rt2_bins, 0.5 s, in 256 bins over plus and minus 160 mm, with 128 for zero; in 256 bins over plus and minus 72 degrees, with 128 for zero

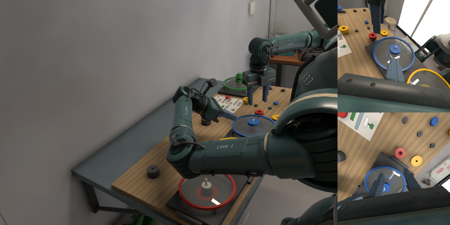R 344 -270 970, 0 0 -100, -66 -75 0, 50. L 384 -133 958, -59 -59 -54, -71 71 0, 0. Base. Camera 17 674 1478, 56 -68 -48, -81 -58 -12

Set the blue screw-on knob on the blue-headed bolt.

0 146 40 123 129 128 126 139 128 128 128 128 128 128 255 128 128 128
